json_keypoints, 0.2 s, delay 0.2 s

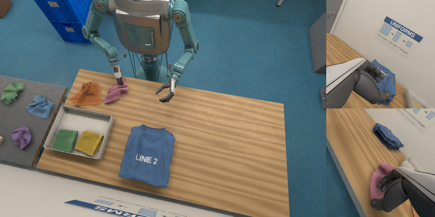R 353 -135 800, 0 0 -100, 94 35 0, 33, tips 15 23 124, 21 70 125, 4 71 126. L 523 212 995, 60 -76 -25, -79 -62 0, 36, tips 15 -22 125, 21 -72 126, 4 -73 125. Base. Camera 980 336 1982, -36 -8 -93, -20 98 -1
{"right": {"points": [352.7, -135.0, 920.0, 328.1, -143.8, 800.0, 377.4, -125.7, 800.0], "thumb": [14.8, 23.2, 124.4], "index": [21.1, 70.4, 125.4], "middle": [4.1, 71.0, 125.6]}, "left": {"points": [450.5, 302.9, 1024.9, 500.6, 194.3, 995.3, 544.4, 228.9, 995.4], "thumb": [15.1, -21.5, 124.6], "index": [20.7, -72.2, 125.8], "middle": [4.0, -72.5, 125.4]}, "base": [0.0, 0.0, 0.000]}

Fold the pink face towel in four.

{"right": {"points": [353.1, -134.4, 914.3, 328.5, -143.7, 794.3, 378.0, -125.5, 794.3], "thumb": [14.9, 23.0, 124.5], "index": [21.1, 70.5, 125.4], "middle": [4.1, 70.6, 125.6]}, "left": {"points": [450.5, 302.9, 1024.9, 500.5, 194.2, 995.3, 544.5, 228.9, 995.3], "thumb": [15.2, -21.3, 124.6], "index": [20.6, -72.4, 125.8], "middle": [4.0, -72.3, 125.7]}}
